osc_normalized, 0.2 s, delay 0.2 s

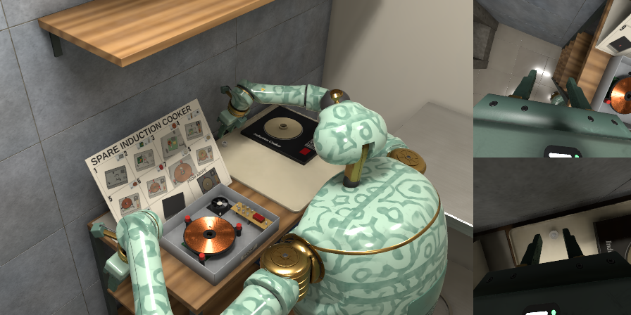R 739 -207 70, 40 3 -91, 5 -100 -1, 41. L 399 456 158, 37 7 -93, 19 -98 1, 59. Base. Camera -297 812 1079, 55 -57 -61, -71 -70 1

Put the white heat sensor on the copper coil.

[-0.006, -0.001, -0.100, 0.000, 0.000, 0.000, 0.26, 0.000, 0.000, 0.000, 0.000, 0.000, 0.000, -0.07, 0.000, 0.000, 0.000]
